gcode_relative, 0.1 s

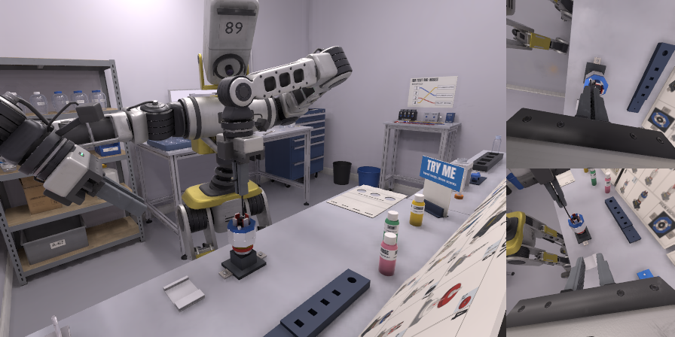R 411 -331 222, 0 71 -71, 100 0 0, 22. L 347 -109 182, 0 1 -100, 99 15 0, 3. Base. Camera 860 -354 394, -84 45 -28, 48 87 -4

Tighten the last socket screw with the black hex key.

T2 G91 G1 X0.0 Y0.0 Z0.0 A0.0 B-0.1 C-12.8 S0.1
